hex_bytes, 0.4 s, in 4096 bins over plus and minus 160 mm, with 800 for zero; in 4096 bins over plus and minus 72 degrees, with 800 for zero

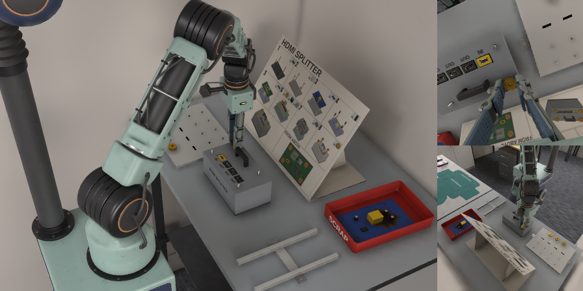R 44 1009 1236, 0 100 1, -35 -1 94, 23. Base. Camera 1970, 0 64 77, 100 0 0

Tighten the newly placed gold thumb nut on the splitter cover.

8017F280280680BDB4DC6800800800
